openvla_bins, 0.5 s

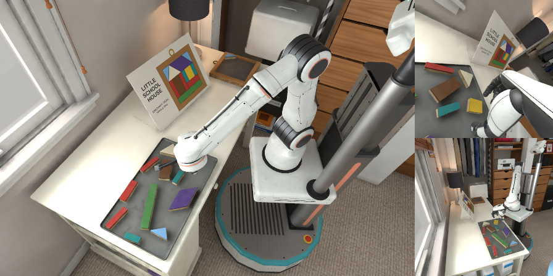R -60 87 1068, 14 55 82, -19 -80 57, 52, tips 21 16 177, 21 116 178, 9 62 105, -14 57 94, -31 56 85. Base. Camera 1760, 3 -61 -79

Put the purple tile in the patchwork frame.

107 201 82 126 131 122 97 128 128 128 128 128 128 128 128 128 128 128 128 128 128 128 128 128 128
